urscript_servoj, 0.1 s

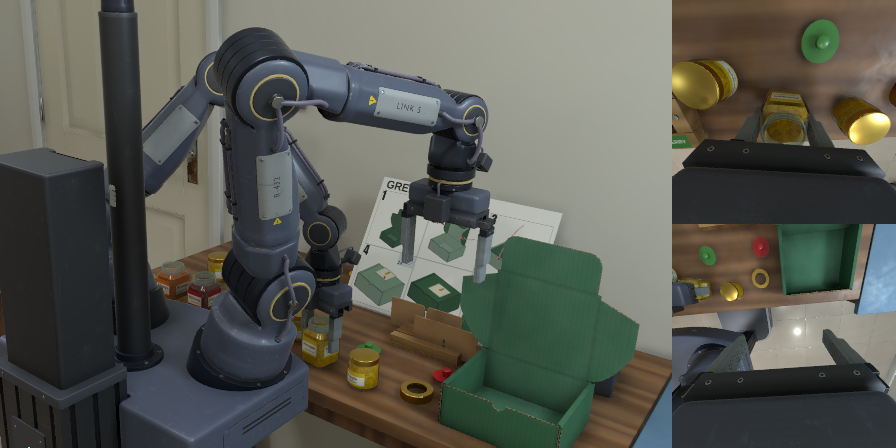R joints 15 -20 -11 114 -22 79 -22, 230 -399 293, 0 0 -100, 0 -100 0, 110. L joints -52 57 0 103 -20 38 61, 303 -125 47, 0 0 -100, -15 -99 0, 58. Torso joints 540. Base. Camera -708 -857 686, 78 54 -31, 58 -81 4
servoj([0.2568, -0.3570, -0.1901, 1.9816, -0.3900, 1.3704, -0.3875]) # right
rq_move(0) # right
servoj([-0.9050, 1.0033, -0.0048, 1.7921, -0.3483, 0.6579, 1.0568]) # left
rq_move(121) # left
set_torso([0.540])
set_base([0.000, 0.000, 0.0000])

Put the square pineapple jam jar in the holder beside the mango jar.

servoj([-0.9042, 0.9932, -0.0023, 1.7917, -0.3462, 0.6682, 1.0541]) # left
rq_move(149) # left
set_base([0.000, 0.000, -0.0001])
